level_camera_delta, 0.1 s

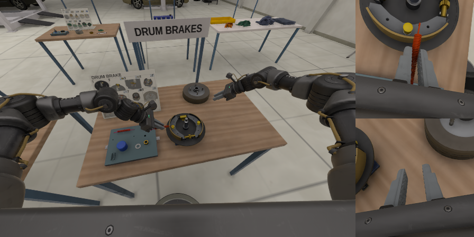R 244 510 589, -64 72 27, 39 1 92, 25. L -87 525 370, 63 77 13, 20 0 -98, 11. Base. Head -1 51. Camera 644, 0 78 63, 100 0 0

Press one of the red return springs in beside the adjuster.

R500500500 L557494501500500500490 B500500500
